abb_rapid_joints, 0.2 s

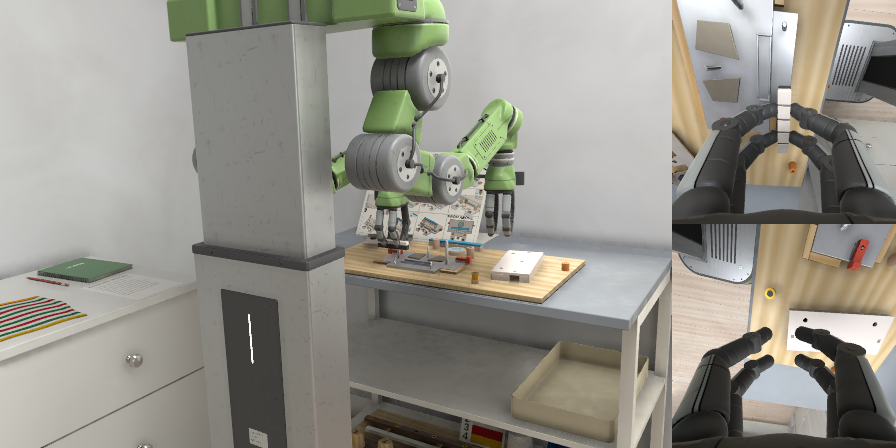R joints 4 -34 95 54 65 -153 46, 442 -225 144, 0 0 -100, 97 25 0, 25, tips 18 -20 147, 18 20 146, -18 20 146, -18 -20 146. L joints -21 -28 84 53 53 -140 78, 436 62 88, 0 1 -100, -100 -6 0, 8, tips 18 12 146, 18 -13 147, -18 -13 146, -18 12 146. Torso joints 705. Base. Camera -973 -782 485, 79 58 -21, 58 -81 -5
T_ROB_R: MoveAbsJ [4.3,-34.1,94.6,54.2,64.6,-153.4,46.0], vmax, fine, tool0;
T_ROB_R: g_MoveTo 24.5;
T_ROB_R: Set_thumb [18.4,-20.2,146.8];
T_ROB_R: Set_index [18.4,20.4,146.3];
T_ROB_R: Set_middle [-18.4,20.3,146.3];
T_ROB_R: Set_ring [-18.4,-20.4,146.3];
T_ROB_L: MoveAbsJ [-21.1,-28.0,83.5,52.8,53.3,-139.5,78.3], vmax, fine, tool0;
T_ROB_L: g_MoveTo 8.4;
T_ROB_L: Set_thumb [18.4,11.8,146.3];
T_ROB_L: Set_index [18.4,-12.6,146.6];
T_ROB_L: Set_middle [-18.4,-12.6,146.1];
T_ROB_L: Set_ring [-18.4,12.0,145.9];
Set_torso [705.4];
Set_base [0.0,0.0,0.0];

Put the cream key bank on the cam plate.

T_ROB_R: MoveAbsJ [4.4,-34.1,94.6,54.2,64.7,-153.4,46.0], vmax, fine, tool0;
T_ROB_R: g_MoveTo 24.9;
T_ROB_R: Set_thumb [18.4,-20.4,146.8];
T_ROB_R: Set_index [18.4,20.7,146.4];
T_ROB_R: Set_middle [-18.4,20.7,146.4];
T_ROB_R: Set_ring [-18.4,-20.7,146.3];
T_ROB_L: MoveAbsJ [-24.3,-17.7,76.5,47.2,50.3,-134.7,75.7], vmax, fine, tool0;
T_ROB_L: g_MoveTo 0.0;
T_ROB_L: Set_thumb [18.4,-1.7,140.0];
T_ROB_L: Set_index [18.4,8.3,136.9];
T_ROB_L: Set_middle [-18.4,5.9,137.8];
T_ROB_L: Set_ring [-18.4,-5.9,137.7];
Set_base [-0.1,0.0,0.0];
